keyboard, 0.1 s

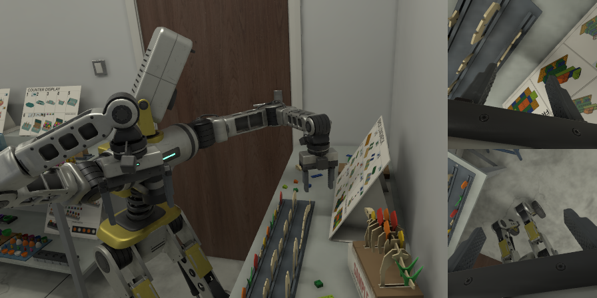R -203 353 654, 0 100 0, -90 0 -43, 110. L 254 544 1058, 0 100 1, 100 0 10, 69. Base. Camera 651, -3 34 94, 100 10 0

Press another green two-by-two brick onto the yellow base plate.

L> a5 s24 q1
